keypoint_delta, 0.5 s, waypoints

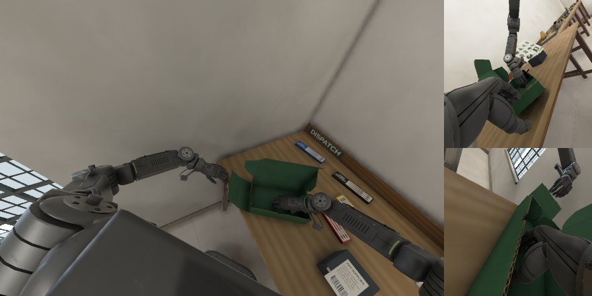R 285 716 233, 2 99 11, -95 -1 32, 50, tips 12 8 104, 17 70 105, 3 71 105, -10 71 102, -23 73 92. L -8 623 324, 39 91 -12, -88 41 25, 44, tips 13 -12 105, 17 -68 105, 4 -68 105, -11 -70 103, -23 -69 91. Base. Head 24 49. Camera 731, 0 76 65, 100 0 0

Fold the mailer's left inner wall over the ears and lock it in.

R502508499492501502500499499t502503500i500500501m500500500r500500500l500500500 L530572494526493494507493499t500495499i500505499m500505499r500506500l500503500 B500500500
